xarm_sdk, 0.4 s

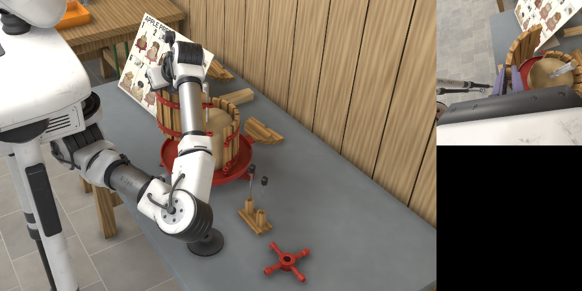R 496 79 346, 1 71 -70, 100 -2 0, 12. Base. Camera 11 -989 1048, 42 67 -61, 85 -53 0
arm.set_servo_cartesian([496.4, 78.8, 345.8, -179.8, -45.3, 88.9])
arm.set_gripper_position(90)
base.move(0.0, 0.0, 0.0)

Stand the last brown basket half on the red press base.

arm.set_servo_cartesian([509.9, 78.7, 262.9, -179.9, -45.4, 90.0])
arm.set_gripper_position(2)
base.move(-0.2, 0.2, 0.0)
